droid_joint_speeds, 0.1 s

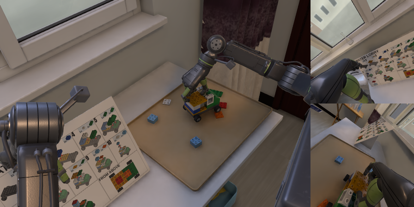R joints 33 53 -15 89 86 -86 -49, 476 -343 106, -1 0 -100, 46 89 0, 33, tips 16 15 109, 16 80 111, 7 45 63, -10 42 56, -22 42 51. L joints 95 48 -59 97 70 -98 42, 533 248 365, 0 0 -100, -100 0 0, 96, tips 15 12 123, 21 -106 124, 4 -106 125, -13 -107 122, -28 -104 102. Torso joints 371. Base. Camera 116 385 835, 45 -59 -67, -84 -53 -9

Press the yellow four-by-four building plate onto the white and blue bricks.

[0.38, -0.29, -0.28, -0.29, -0.02, -0.25, -0.36, 0.81, 0.000, 0.000, 0.000, 0.000, 0.000, 0.000, 0.000, 0.000, 0.000, 0.000, 0.000, 0.000, 0.000, 0.000, 0.000, 0.00, 0.00, 0.00, 0.00, 0.00, 0.00, 0.00, 0.00, 0.000, 0.000, 0.000, 0.000, 0.000, 0.000, 0.000, 0.000, 0.000, 0.000, 0.000, 0.000, 0.000, 0.000, 0.000, 0.000, 0.000, 0.000, 0.00]
